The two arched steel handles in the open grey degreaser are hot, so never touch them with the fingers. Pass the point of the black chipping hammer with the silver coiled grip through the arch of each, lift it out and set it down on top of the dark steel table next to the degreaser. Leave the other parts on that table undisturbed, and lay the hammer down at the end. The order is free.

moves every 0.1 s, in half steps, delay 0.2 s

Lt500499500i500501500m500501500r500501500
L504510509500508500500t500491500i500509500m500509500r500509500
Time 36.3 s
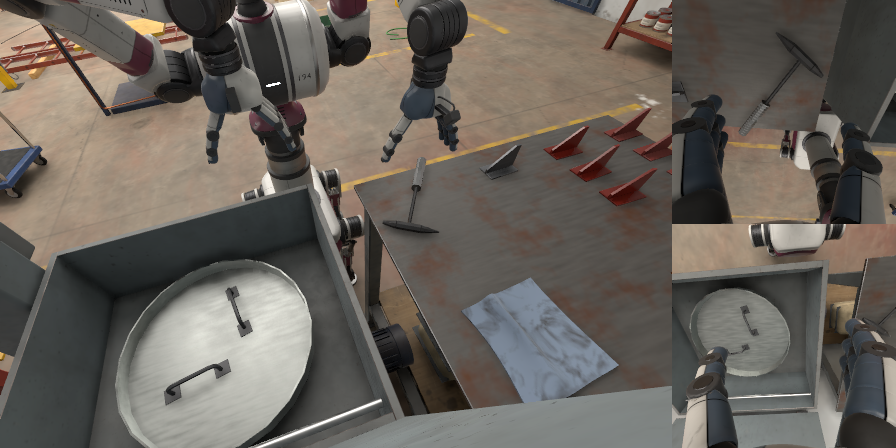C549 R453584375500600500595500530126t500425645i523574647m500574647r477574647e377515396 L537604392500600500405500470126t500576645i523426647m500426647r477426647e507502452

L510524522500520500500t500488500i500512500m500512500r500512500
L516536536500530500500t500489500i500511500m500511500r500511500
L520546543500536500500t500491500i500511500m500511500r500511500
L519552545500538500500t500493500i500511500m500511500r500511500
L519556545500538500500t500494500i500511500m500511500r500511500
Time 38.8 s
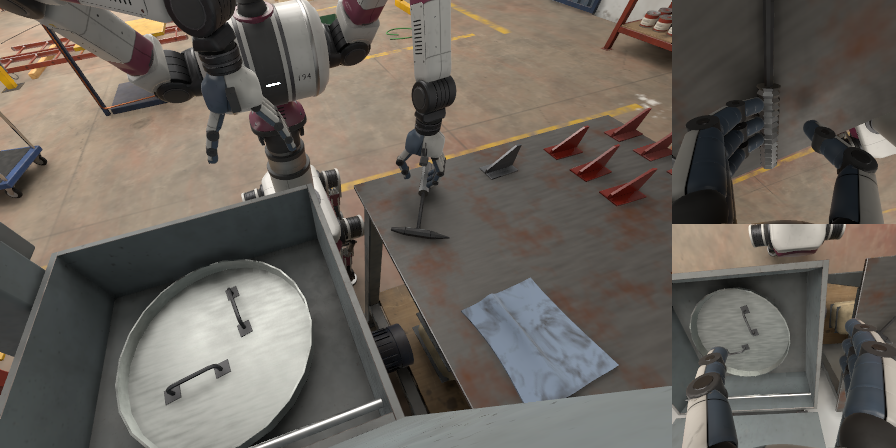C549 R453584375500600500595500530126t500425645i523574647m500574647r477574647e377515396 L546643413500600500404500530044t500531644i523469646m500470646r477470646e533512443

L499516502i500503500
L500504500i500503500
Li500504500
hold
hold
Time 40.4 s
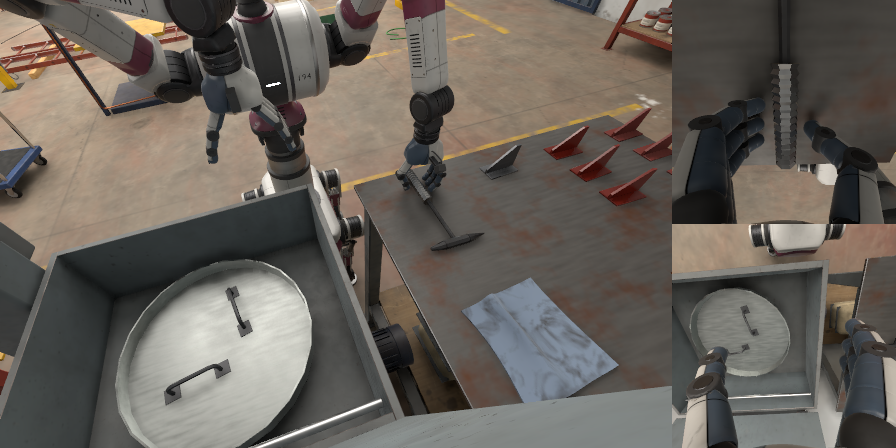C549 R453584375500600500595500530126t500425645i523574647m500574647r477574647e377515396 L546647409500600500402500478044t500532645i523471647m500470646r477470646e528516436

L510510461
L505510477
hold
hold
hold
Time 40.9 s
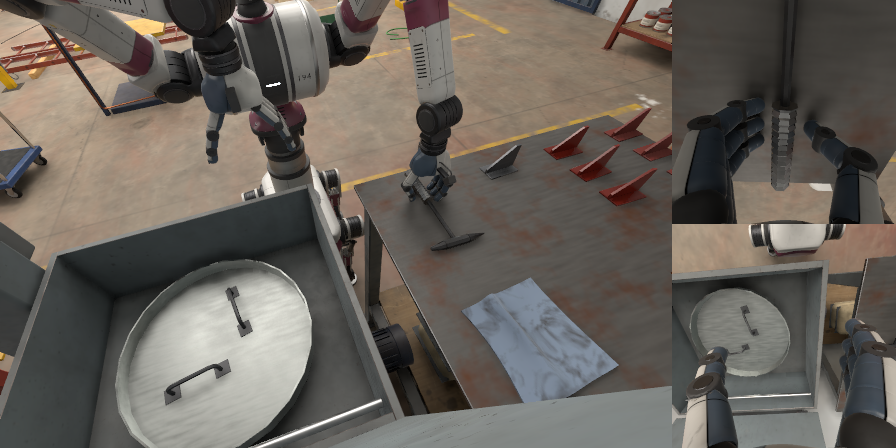C549 R453584375500600500595500530126t500425645i523574647m500574647r477574647e377515396 L548648400500600500403500474044t500532645i523471646m500470646r477470646e528519432

Lt500496500i500504500m500505500r500505500
L503502499
Lt500496500i500505500
Lt500496500i500504500m500504500r500504500
L499502502t500496500i500504500m500504500r500504500
Lt500496500i500504500m500504500r500504500
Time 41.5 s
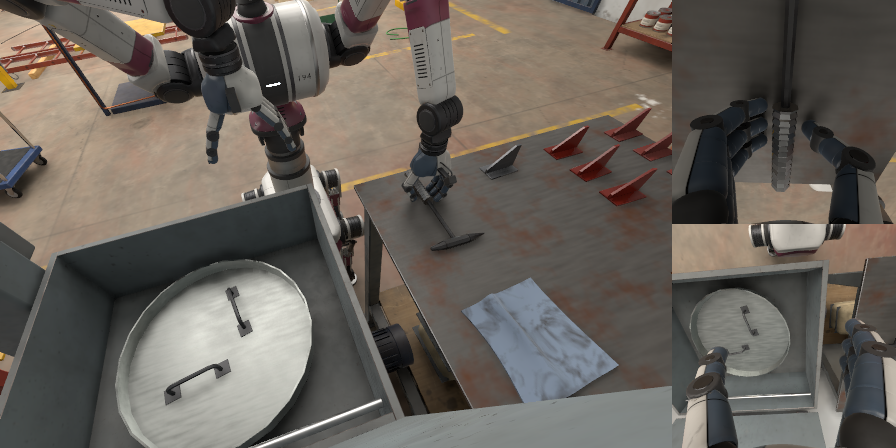C549 R453584375500600500595500530126t500425645i523574647m500574647r477574647e377515396 L548648400500600500403500474036t500529645i523474646m500475646r477474646e528519432

Lt500496500i500504500m500504500r500504500
Lt500496500i500504500m500504500r500504500
Lt500496500i500504500m500504500r500504500
L501500503500502500500t500496500i500499500m500504500r500504500
L505498508500512500500t500496500m500499500r500504500
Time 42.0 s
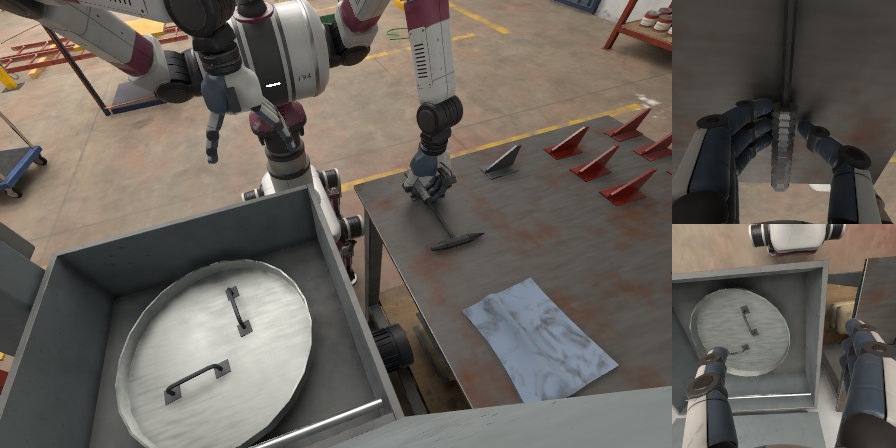C549 R453584375500600500595500530126t500425645i523574647m500574647r477574647e377515396 L548648400500600500403500474026t500524645i523479646m500480646r477480646e528519432

L511496516500522500500t500501500r500504500
L520496524500534500500t500499500m500501500r500499500
L527498529500544500500t500492497i500505499m500505499r500503499
L532500525500552500500t500483494i500509498m500510497r500507497
L533500518500554500500t500478490i500512496m500512496r500511496
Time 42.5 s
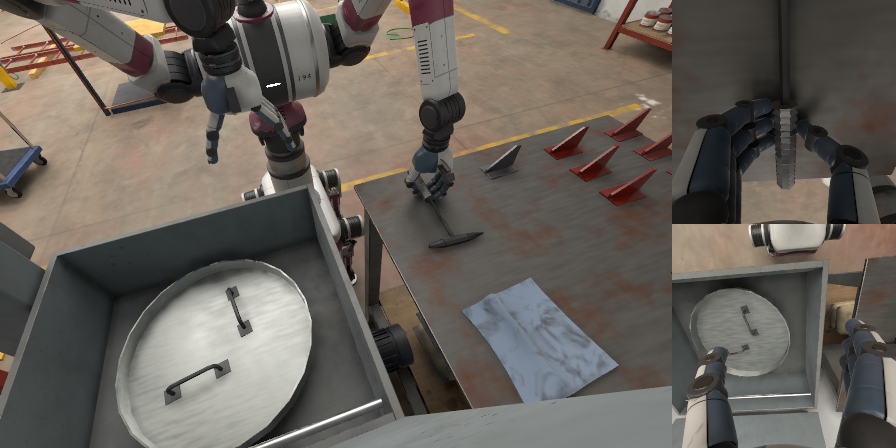C549 R453584375500600500595500530126t500425645i523574647m500574647r477574647e377515396 L551647404500600500400500493025t500523645i523478646m500481646r477483647e534518436

L533500511500554500500t500479491
L533500504500552500500m500512496r500511496
L531500496501552498500i500511497
L530498490501554498500
L527498484500554500500
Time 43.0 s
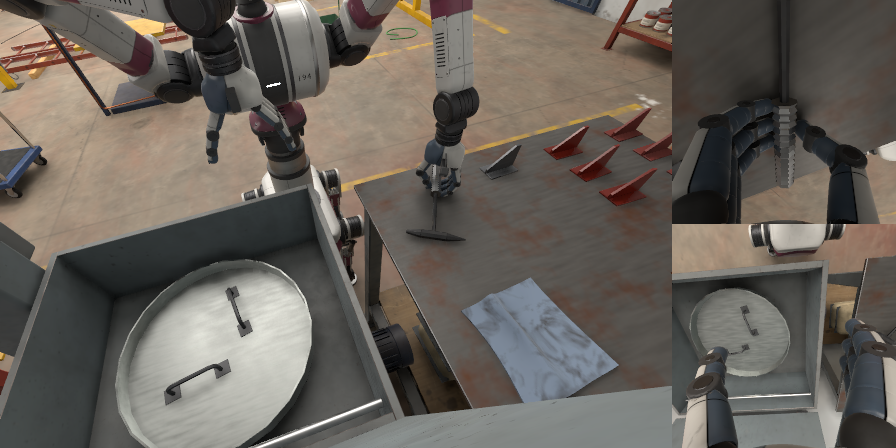C549 R453584375500600500595500530126t500425645i523574647m500574647r477574647e377515396 L559647407500600499407500536020t500520644i523480646m500482646r477484646e542519441

L524500480502554501500
L519500474500554500500
L515500469500554500500
L511500464500552500500
L507500462500552500500e528524501
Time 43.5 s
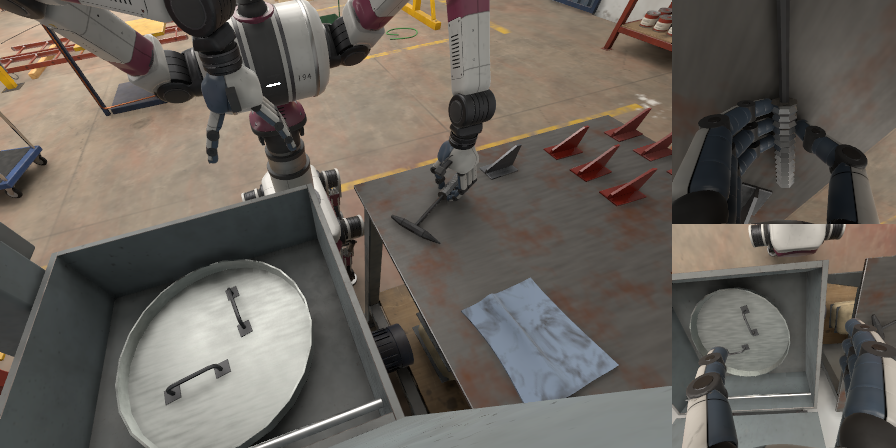C549 R453584375500600500595500530126t500425645i523574647m500574647r477574647e377515396 L566647402500600500439500580020t500520644i523480646m500482646r477484646e552524444

L501500461500554500500
L496500457500554500500
L488500455500554500500
L482500453500552500500
L476500455498552499500
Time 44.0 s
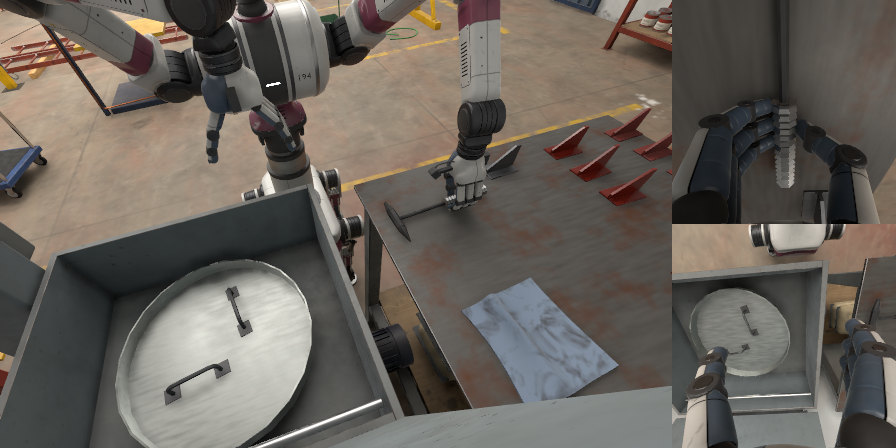C549 R453584375500600500595500530126t500425645i523574647m500574647r477574647e377515396 L567647391500600500484500599020t500520644i523480646m500482646r477484646e557530443

L471498456498554499500
L463500458500554500500
L457500459500554500500
L451498465500554500500
L447500467499552502500
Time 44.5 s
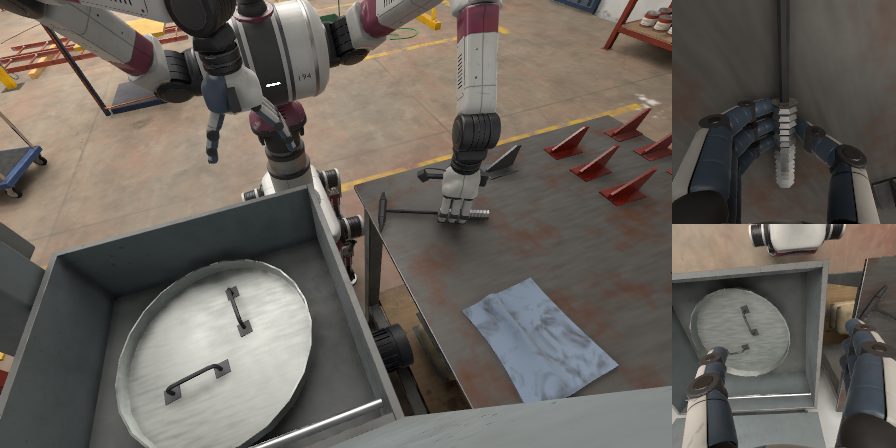C549 R453584375500600500595500530126t500425645i523574647m500574647r477574647e377515396 L559647380500600500533500594020t500520644i523480646m500482646r477484646e557535437

L442500471499552502500e494514482
L438500478500554500500
L433500482500554500500
L429500489500552500500
L430500494500550500500
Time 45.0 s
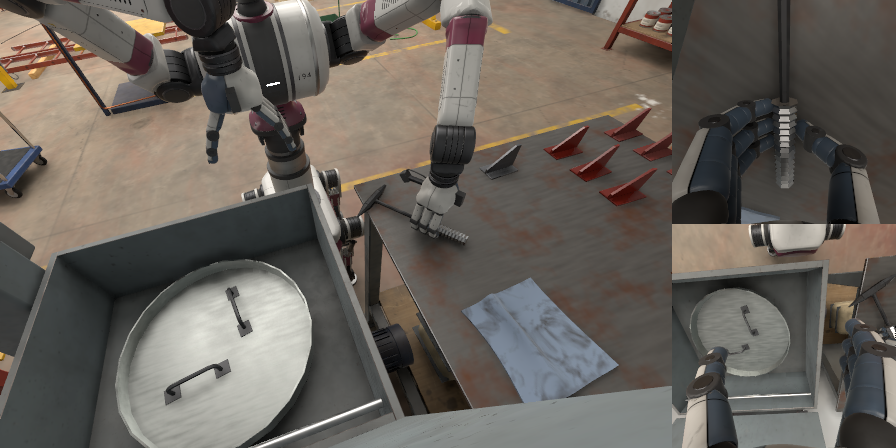C549 R453584375500600500595500530126t500425645i523574647m500574647r477574647e377515396 L544647372500600500574500567020t500520644i523480646m500482646r477484646e553538431

L436500500500546500500
L443500505499540502500
L451500507499534502500
L462502507500526500500
L472502506500518500500
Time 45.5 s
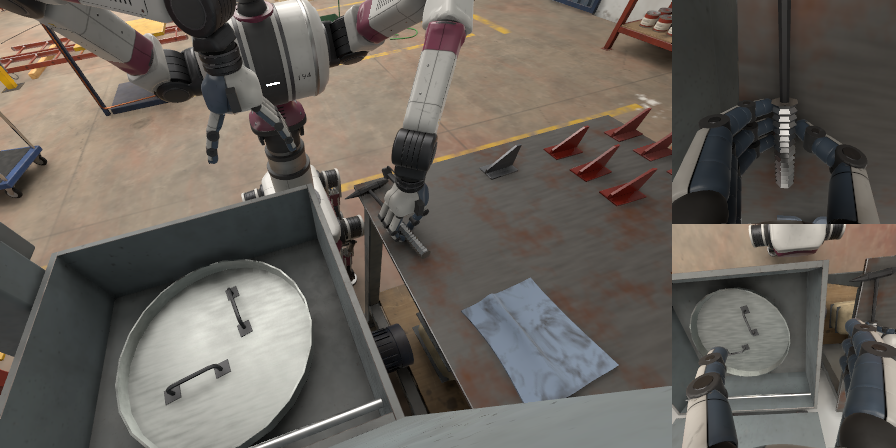C549 R453584375500600500595500530126t500425645i523574647m500574647r477574647e377515396 L528647371500600500595500531020t500520644i523480646m500482646r477484646e548537428

L485502505
L493502503500502500500
hold
hold
hold
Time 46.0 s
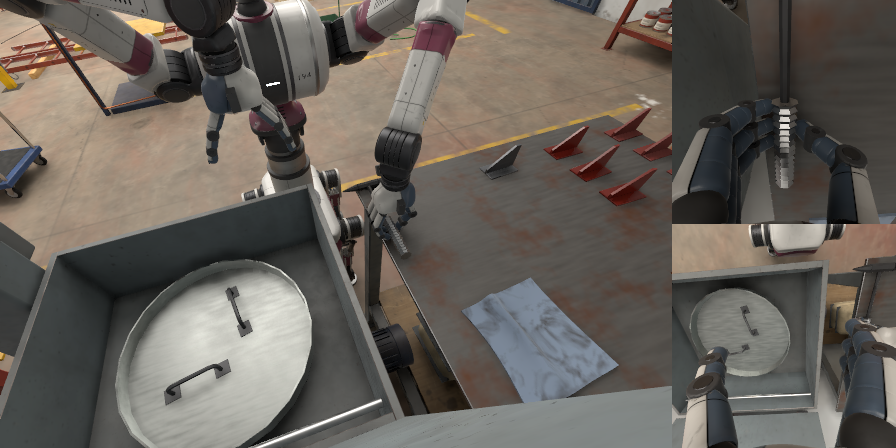C549 R453584375500600500595500530126t500425645i523574647m500574647r477574647e377515396 L523647373500600500598500520020t500520644i523480646m500482646r477484646e547536427

R509502501500488500500t500508500i500492500m500492500r500492500 Lt500490497i500506498m500506498r500505498
R521506501498474499500t500512500i500488500m500488500r500488500 Lt500501500i500501500m500501500r500501500
R532512498498458499500t500511500i500489500m500489500r500489500 Lt500501500i500498500m500498500r500499500
R540516499497448498500t500509499i500490499m500490499r500490499 Lt500502500i500497500m500497500r500497500
R547516501497440498500t500507499i500489499m500489499r500489499 Lt500503500i500496500m500496500r500496500
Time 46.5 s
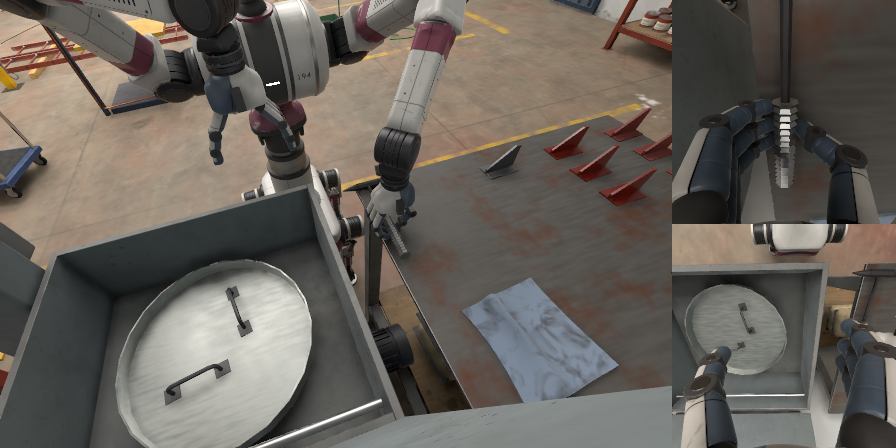C549 R455585375500600500591500542113t500433646i523564647m500564647r477564647e380516394 L522647373500600500598500520023t500522645i523480646m500482646r477484646e547536427

R549516500497436498500t500506500i500489500m500489500r500489500 L502496501t500508500i500492500m500491500r500489500
R548518499497436498500t500506500i500488500m500488500r500488500 L501468498t500514500i500487500m500485500r500484500
R548518499498436496500t500507500i500487500m500487500r500487500 L501434498t500511500r500486500e513476529
R549516500498436496500t500509500i500488500m500488500r500488500 L507404500t500508500m500492500e516462546
R549516500497436498500t500510500i500488500m500488500r500488500 L521390504498500499500
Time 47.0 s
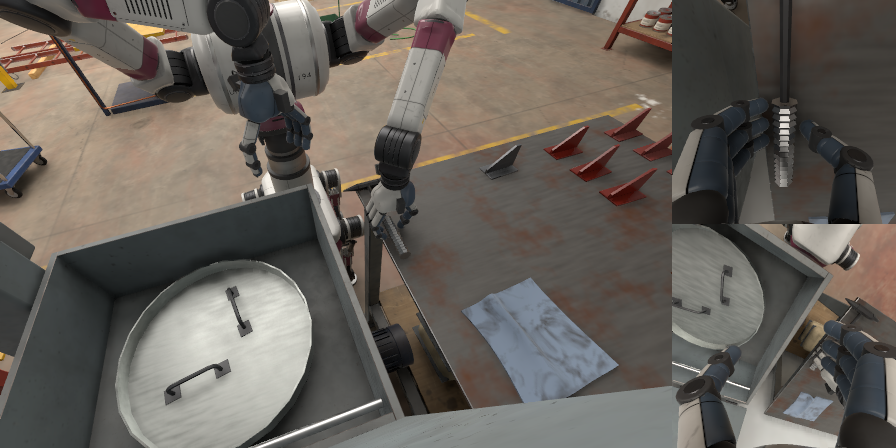C549 R467589375502600498559500581090t500442645i523549647m500549647r477549647e387521388 L523645373500600500598500520039t500529645i523472646m500473646r477473646e547535428

R549518500495436497500t500510499i500488500m500488500r500488500 L543390506494500499500
R548518502495436497500t500510499i500495500m500495500r500495500 L565400512490500496500
R549518500494436499500t500510500i500495500m500495500r500495500 L592414515486500496500
R549518500494436499500t500511500i500497500m500497500r500497500 L609428518484500495500
R549516500494436499500t500512500i500497500m500497500r500497500 L618438519483500494500e554502588
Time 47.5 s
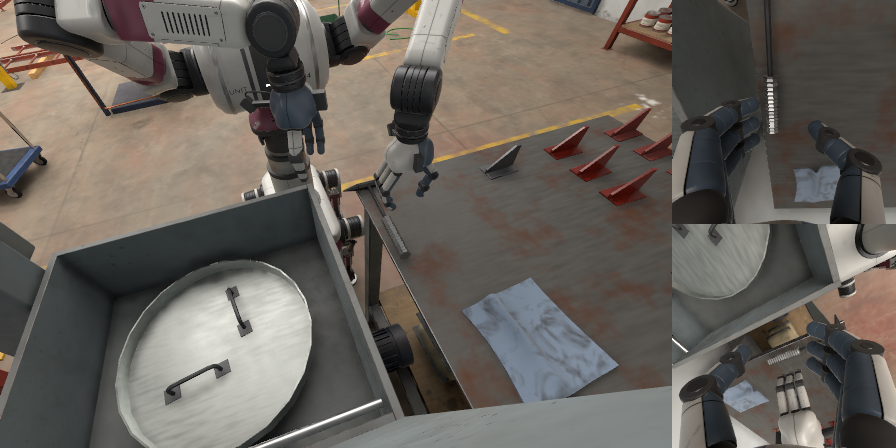C549 R480593375506600497504502600060t500454645i523532647m500532647r477532647e397528383 L531618374501600495598500520054t500537645i523465646m500465646r477465646e553524444

R548516499494436499500t500503500i500498500m500498500r500498500 L619440520484500492500e550510586
R548518499494436499500t500509498i500494499m500494499r500494499 L620442518482500491500e545516582
R549518500494436499500t500501500i500499500m500499500r500499500 L620442518481500493500
R549516500494436499500t500508498i500497499m500497499r500497499 L620442518481500493500
R549516500492436497500t500501500i500502500m500502500r500502500 L622440519484500492500
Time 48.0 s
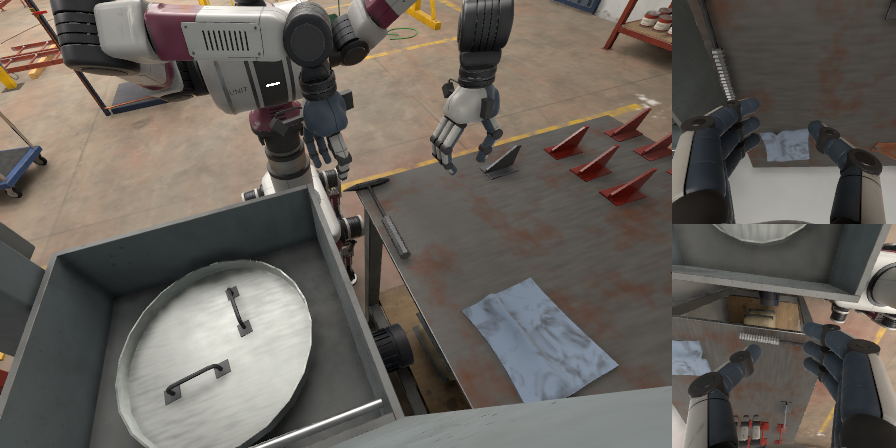C549 R494598375508600497443508582042t500467644i523527646m500527646r477527646e411538380 L565599379506597477598498520054t500537645i523465646m500465646r477465646e568526472

R548518499492438497500 L620440518484500492500e537544554
R548518499492438497500t500499501 L617442516482498491500e549568547
R549518500491436499500 L610450516483498494500e546574536
R549518500491436499500 L597454515485498493500e535564519
R545516500492440497500 L573464512490500494500e524548508
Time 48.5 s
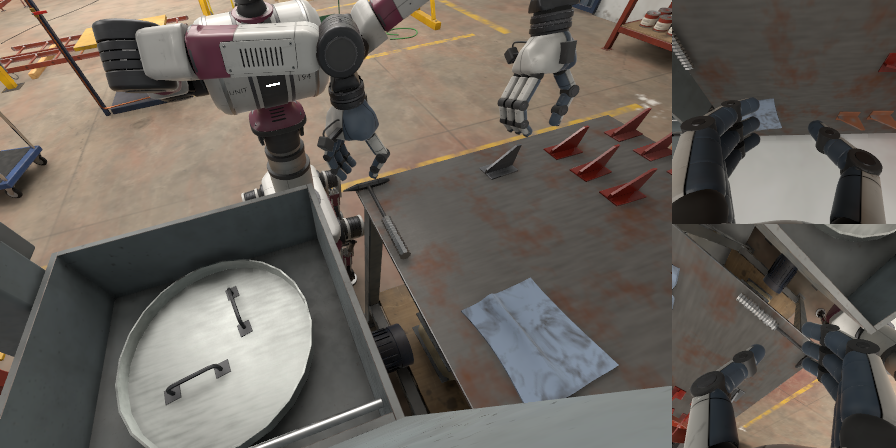C549 R507603374512599496407512536041t500469644i523528646m500528646r477528646e422545380 L596583384511591461598496520054t500537645i523465646m500465646r477465646e579540485

R540514499492446497500 L552476507493500496500e512528503
R536512499492454497500 L528488504495498497500e506514501
R531510500495460497500
R523508500497470498500
R515506498498478499500
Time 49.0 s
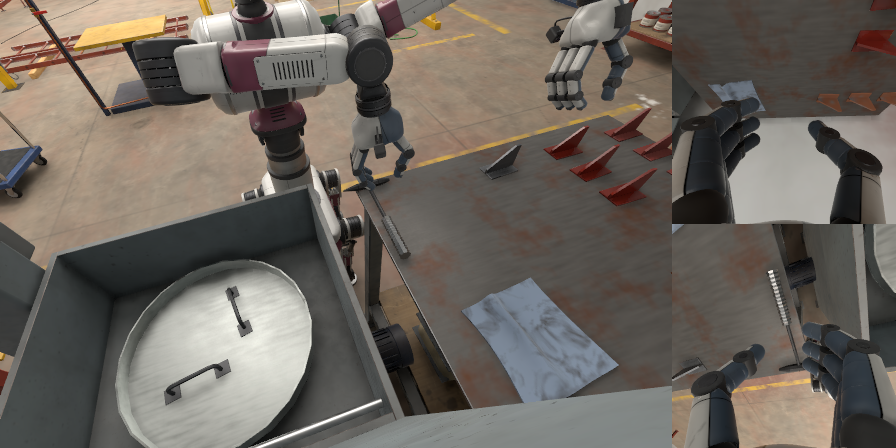C549 R517606374514599496401514490042t500469645i523528646m500528646r477528646e430551381 L611576386514588455598495521054t500537645i523465646m500465646r477465646e582547487

hold
hold
R500500500498500499500
hold
hold
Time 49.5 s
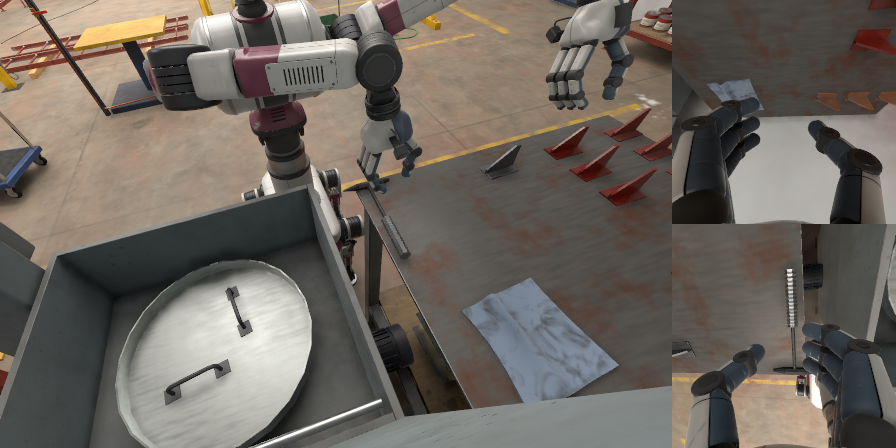C549 R521607374516599497405514473042t500469645i523528646m500528646r477528646e433553382 L611576386515588454598495521054t500537645i523465646m500465646r477465646e583547487

R503528499501500503500
R504558498504500505500
R504576498504500505500 L501500498
R505582496504502505500
R506584499504500505500
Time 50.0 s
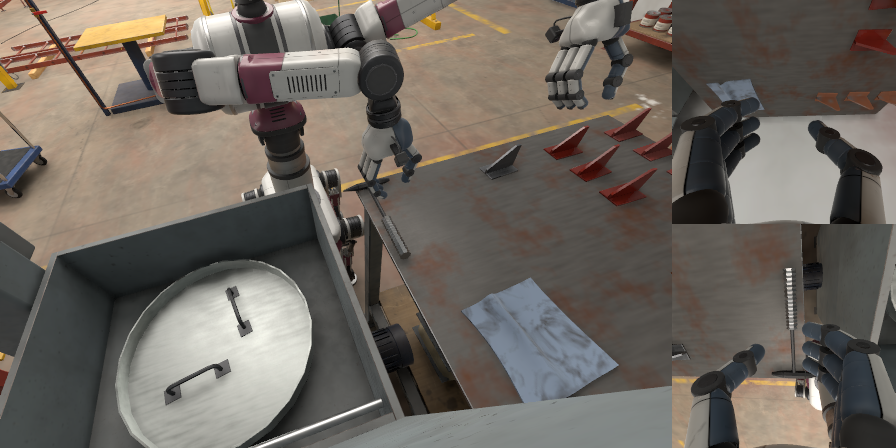C549 R521613374514599498405513473042t500469645i523528646m500528646r477528646e434556382 L610576386515588454598495521054t500537645i523465646m500465646r477465646e583547487

R506584499504500505500
R505580496504500505500
R504572498502500504500
R501556498e507540500
R500544500e502542497
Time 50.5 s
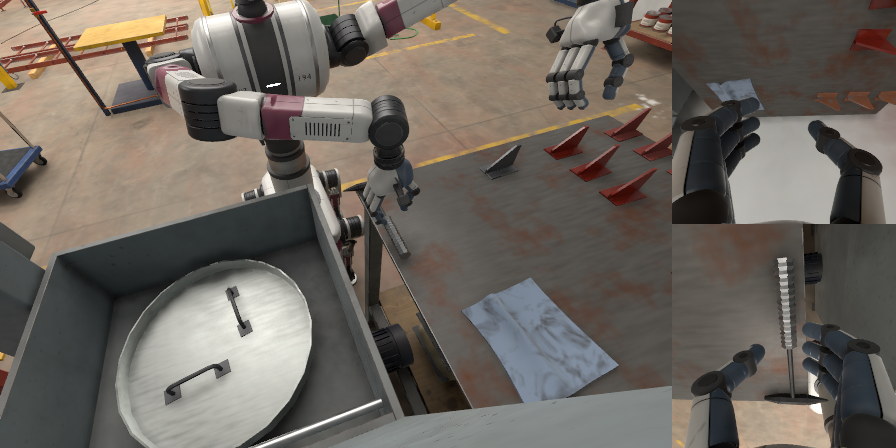C549 R523635374509600502404510474042t500469645i523528646m500528646r477528646e439569382 L611576386515588454598495521054t500537645i523465646m500465646r477465646e582547487

R500536500500500500500
R500532500
R500518500
hold
Ri500501501m500501501r500501501
